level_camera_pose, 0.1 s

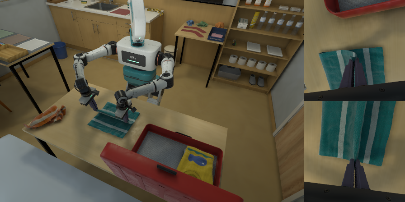R -385 879 837, 10 99 13, -40 16 -90, 4. L -149 879 734, 2 99 16, -40 16 -90, 4. Base. Camera 968, 2 69 73, 100 -3 0
R404720459510599513460516410004 L463720433502599516460516410004 B500500500

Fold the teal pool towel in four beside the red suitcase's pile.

R401724455509599513460516410002 L461724429503599516460516410000
